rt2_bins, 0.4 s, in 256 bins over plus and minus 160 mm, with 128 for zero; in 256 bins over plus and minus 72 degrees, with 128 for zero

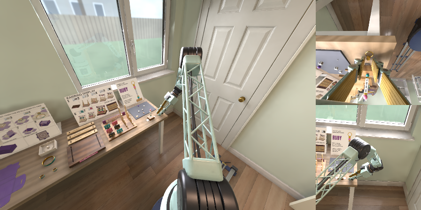R 716 -394 30, 12 70 -71, -99 17 0, 26. Base. Camera 48 156 790, 62 -50 -60, -62 -78 0

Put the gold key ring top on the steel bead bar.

0 128 128 128 128 128 128 255 128 128 128
